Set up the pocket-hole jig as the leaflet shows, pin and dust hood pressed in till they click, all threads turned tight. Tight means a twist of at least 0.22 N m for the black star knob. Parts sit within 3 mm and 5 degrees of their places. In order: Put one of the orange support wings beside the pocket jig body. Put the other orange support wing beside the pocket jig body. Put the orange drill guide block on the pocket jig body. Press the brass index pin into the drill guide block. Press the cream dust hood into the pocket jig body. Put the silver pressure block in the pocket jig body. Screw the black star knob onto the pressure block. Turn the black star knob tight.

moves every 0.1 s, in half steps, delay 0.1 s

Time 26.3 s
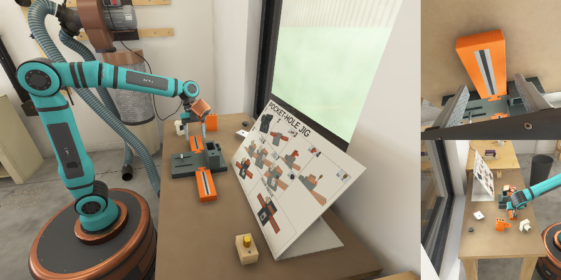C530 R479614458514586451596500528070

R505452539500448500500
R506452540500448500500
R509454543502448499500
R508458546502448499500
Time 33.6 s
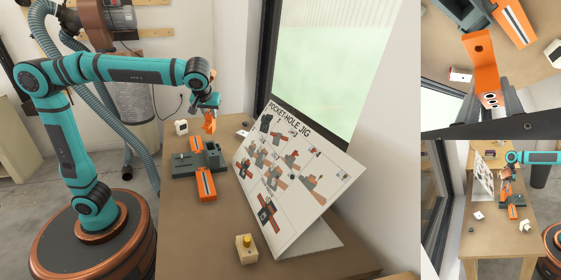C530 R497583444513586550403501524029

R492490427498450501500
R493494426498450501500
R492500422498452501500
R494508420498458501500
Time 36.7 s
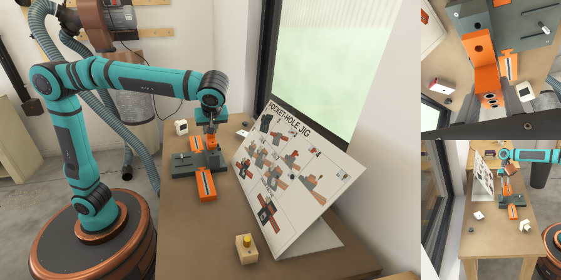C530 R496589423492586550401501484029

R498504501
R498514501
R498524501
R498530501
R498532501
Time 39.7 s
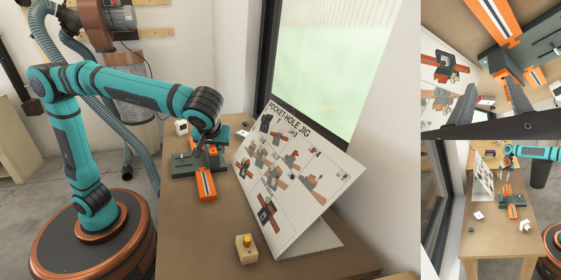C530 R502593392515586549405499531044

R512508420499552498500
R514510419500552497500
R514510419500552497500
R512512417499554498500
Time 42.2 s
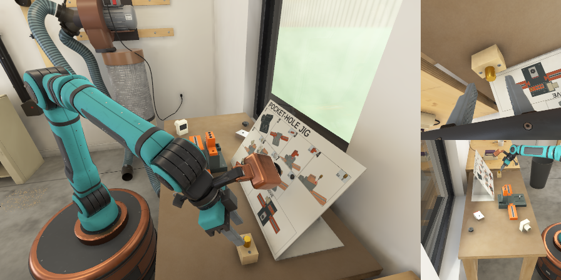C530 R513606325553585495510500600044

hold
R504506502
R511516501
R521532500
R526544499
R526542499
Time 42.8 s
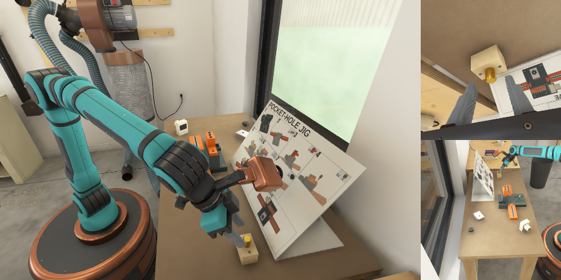C530 R515609324553585495510500600044

R520534498
R511518501
R504508502
hold
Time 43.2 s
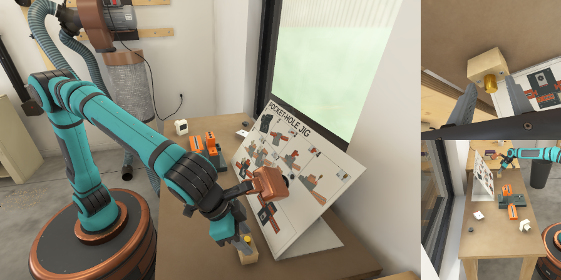C530 R518615324552585495510500600044

hold
R498498501
hold
R498498501500500500460
R498496501500500500460
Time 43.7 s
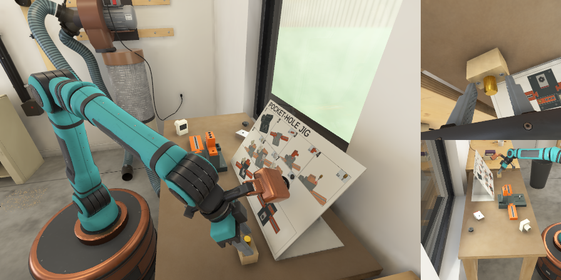C530 R518615324553585495510500600044

R498496501500500500460
R498496501500500500479
hold
R498488501
R497476503
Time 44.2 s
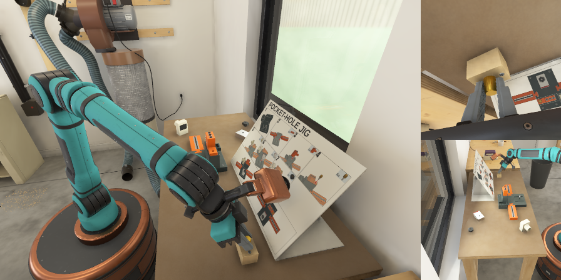C530 R519615324552585495510500600018

R497456503
R497440503
R498438501
R498446501
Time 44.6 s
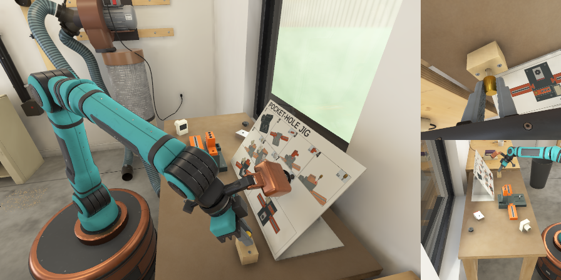C530 R518608324552585495510500600018

R498466501
R498478501
hold
hold
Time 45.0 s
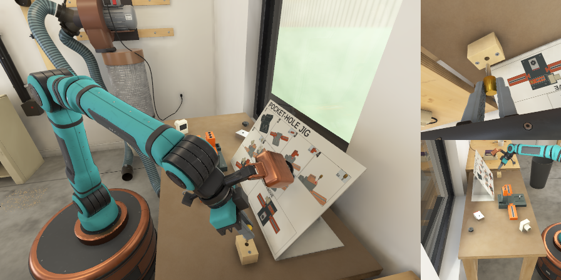C530 R519604324552585495510500600018

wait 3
R495494518499498498500
R491490538499496498500
R484484567500484500500
R480478589500472500500
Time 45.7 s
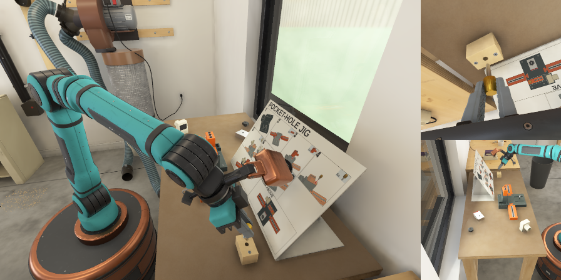C530 R518604327553585495509500600018

R479476604500460500500
R478478608500454500500
R476476606502450499500
R476478603503450500500
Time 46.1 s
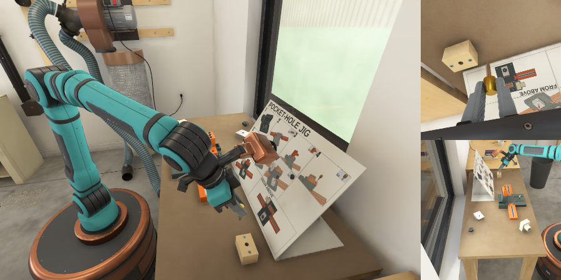C530 R515601342553585505489501599018

R476476603503448500500
R475478605501448502500
R475476605501448502500
R475476605500448500500
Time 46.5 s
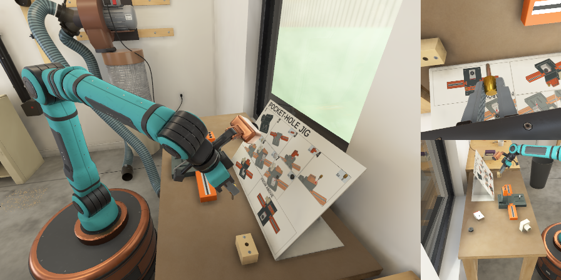C530 R512598357549585519463500593018

R475476605500448500500
R474478603500448500500
R474478603501448502500
R474478603501448502500
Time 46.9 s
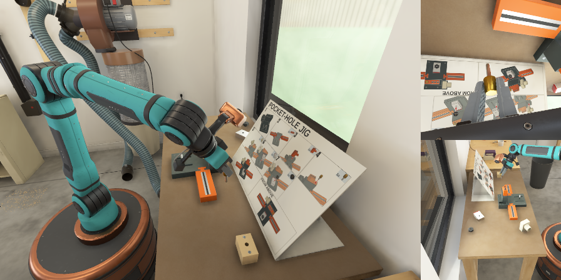C530 R508595373542585531440501580018

R472476602503448500500
R472478602503448500500
R472478602501448502500
R472480602501448502500
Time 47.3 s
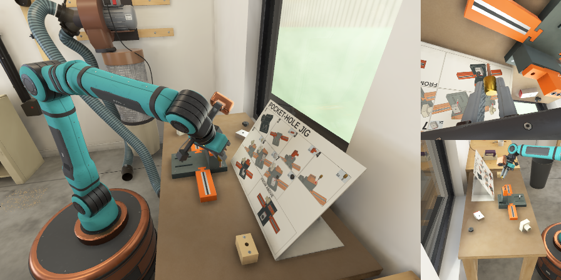C530 R504592388532585542421501561018

R472482602501452502500
R474486600501460502500
R476494585501472502500
R483502566500484500500
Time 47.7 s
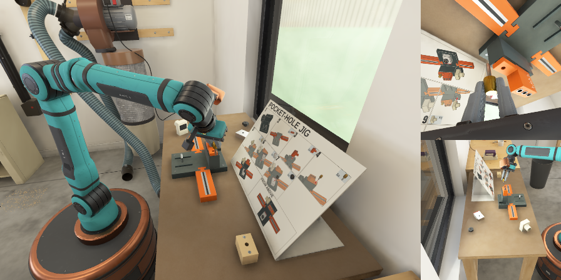C530 R500590403521585548408500540018

R489504539
hold
hold
hold
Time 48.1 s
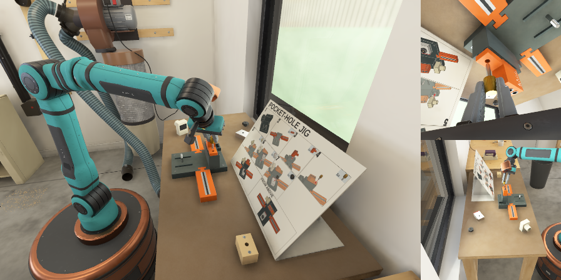C530 R499590409519585549406500535018

hold
R497502503
R498506504500498500500
R500510503
R498512501
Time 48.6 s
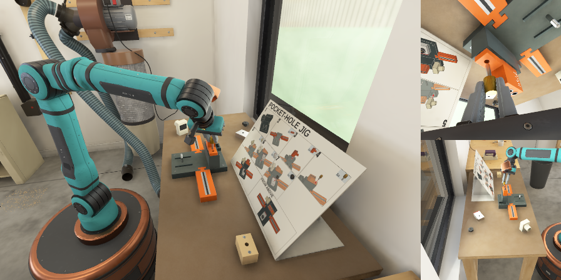C530 R499591410518585549406500535018

R498514501
R497512500
R498508501
R498504501
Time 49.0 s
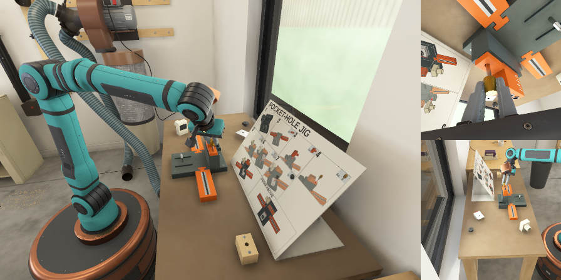C530 R499594409518585549406500534018

hold
hold
hold
R498504501
R498512501
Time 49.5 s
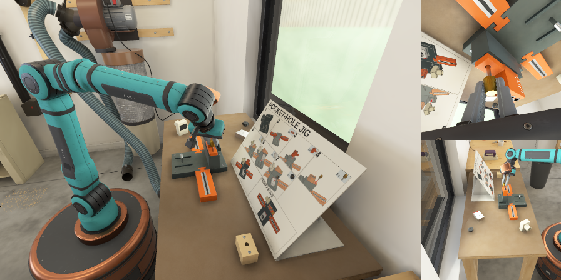C530 R499594410518585549406500534018

R498520501
R498522501
R498526501
R498526501
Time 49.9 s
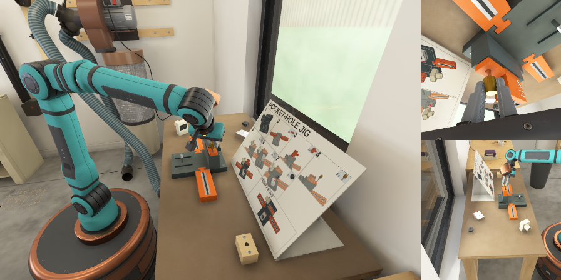C530 R499597410518585549406500535018

R498526501
R498530501
R498524501
hold
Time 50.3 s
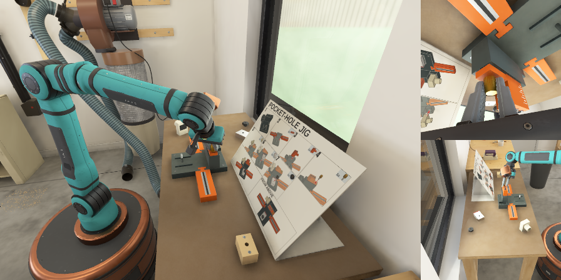C530 R499600409518585550406500534018

hold
R498504501
R498496501
hold
hold
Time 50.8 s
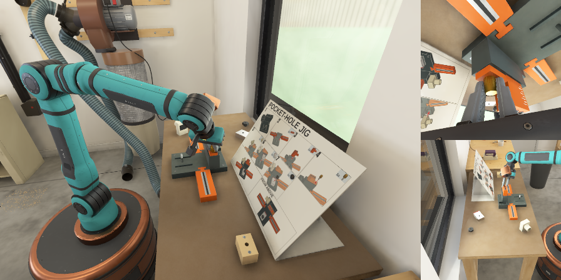C530 R499600409518585550406500535018

hold
R498496501499500498540
R498496501500500500540
R498496501500500500540
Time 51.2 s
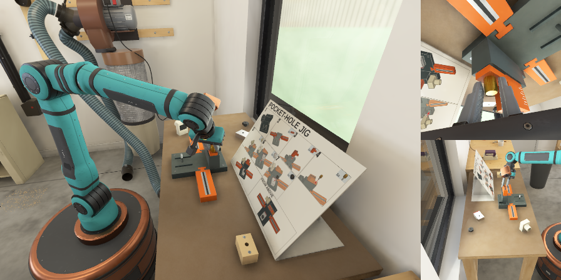C530 R499600409518585550406500535045

R498496501500500500535
hold
hold
R497494500
R493482492
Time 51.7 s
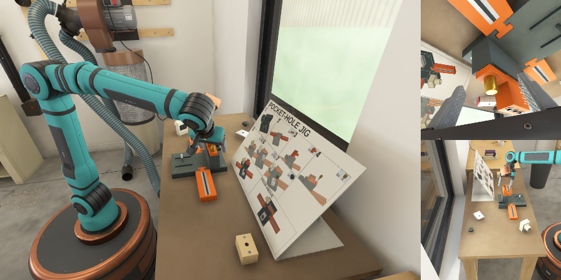C530 R499600409518585550406500535080

R490464485
R478446487500504500500
R467434499500510500500
R459436526498522501500
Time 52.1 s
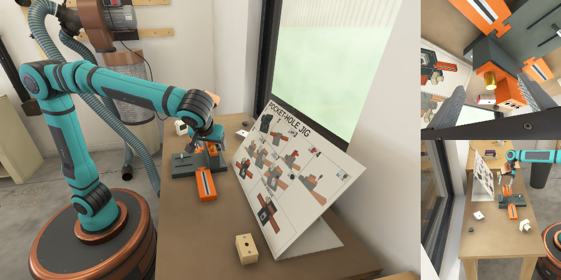C530 R498595408518585550406500535080

R456446552497536500500
R456462568496546501500
R458476574497550500500
R461484574498552501500
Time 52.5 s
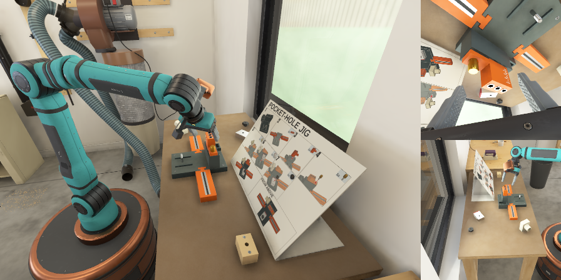C530 R491587415526586544414500551080

R464490574498552501500
R464492574498552501500
R464494574498552501500
R464496574498552501500
